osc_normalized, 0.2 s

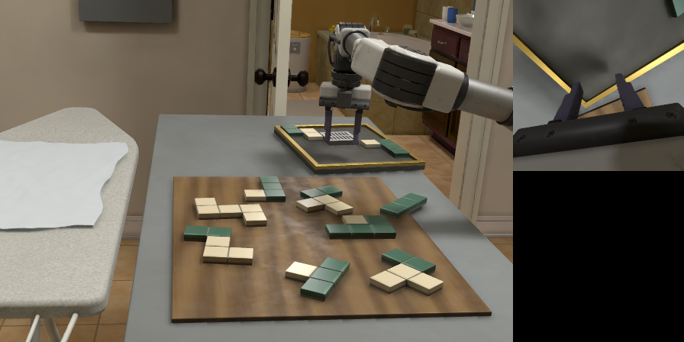R 547 -392 72, 0 0 -100, -91 41 0, 52. Base. Camera 1121 1035 495, -24 -92 -32, -97 24 4

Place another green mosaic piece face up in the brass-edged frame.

[-0.030, 0.291, -0.006, -0.010, -0.009, -0.119, 0.06, 0.000, 0.000, 0.000]
